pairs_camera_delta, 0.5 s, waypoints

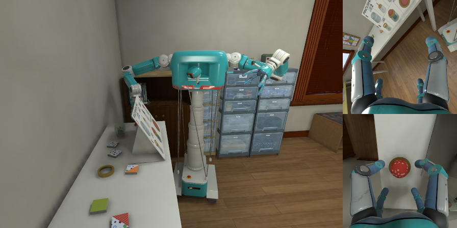R -253 22 1362, 2 94 35, -58 29 -76, 83, tips 0 -48 123, 48 0 123, 0 48 123, -48 0 123. L 454 -168 1016, -71 70 9, -13 -25 96, 126, tips 0 73 123, 73 0 123, 0 -73 123, -73 0 123. Base. Camera 562, -2 -94 -35

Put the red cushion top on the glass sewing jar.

R: position x=-1 y=+13 z=+4 rotation rx=-0.1 ry=+0.0 rz=+0.0 grip=-18 thumb thumb_x=+0 thumb_y=+11 thumb_z=+0 index index_x=-10 index_y=+0 index_z=+0 middle middle_x=+0 middle_y=-11 middle_z=+0 ring ring_x=+11 ring_y=+0 ring_z=+0 | L: position x=+0 y=+0 z=+0 | base forward=+0 left=+0 turn_left=+0.0
